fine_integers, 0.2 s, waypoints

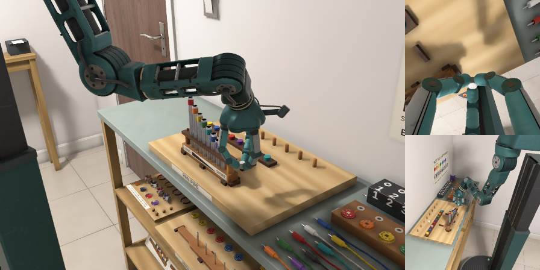R 297 -337 111, 0 -1 -100, -97 -23 0, 9, tips 0 -12 151, 10 6 151, -13 7 151. Base. Camera -360 -800 573, 67 60 -44, 65 -76 -5
29657,-33677,11146,24562,-19491,104,899,0,-1169,15110,1050,606,15110,-1262,728,15120,0,0,0

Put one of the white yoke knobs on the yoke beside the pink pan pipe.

31031,-30193,12996,24604,-19531,43,0,0,-169,14556,-352,-180,14242,143,-16,14325,-1,1,-3
